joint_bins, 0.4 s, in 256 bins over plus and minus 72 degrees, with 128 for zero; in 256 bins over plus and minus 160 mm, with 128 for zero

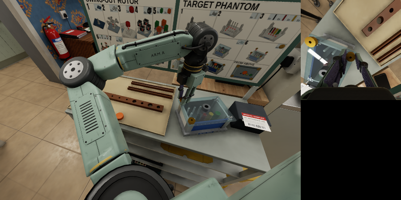R joints -12 104 69 114 -112 -102 156, 500 -303 979, 0 0 -100, 99 12 0, 24. Torso joints 617. Base. Head -23 47. Camera 229 -31 1346, 63 -27 -73, -39 -92 0

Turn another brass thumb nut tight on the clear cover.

125 136 132 128 123 135 80 75 129 128 128 128 128 128
